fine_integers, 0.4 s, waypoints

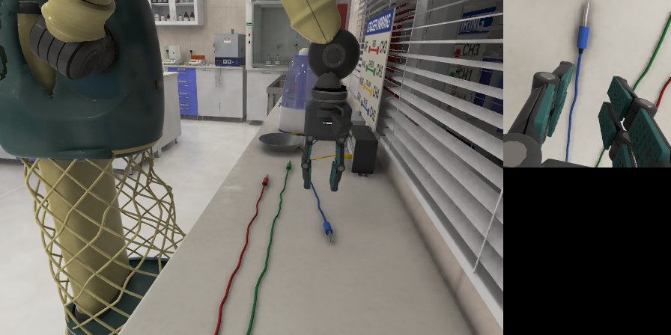R 677 -403 995, 0 -1 -100, -100 8 0, 40. Base. Camera 591 -979 1243, -9 92 -38, 100 10 1
67698,-40337,99526,21320,-23040,92,3973,0,0,0

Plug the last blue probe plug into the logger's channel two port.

69250,-43662,92276,22826,-21568,109,2977,15,0,2
